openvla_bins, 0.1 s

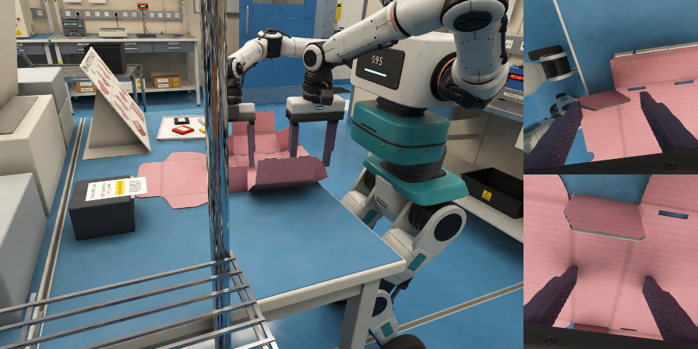R -78 -29 976, 5 99 11, 97 -8 22, 89. L 121 -31 879, -3 87 50, -97 9 -22, 79. Base. Camera 431, 3 -89 -45

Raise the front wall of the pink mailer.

128 128 128 128 128 128 180 118 126 125 128 128 128 155 128 128 128
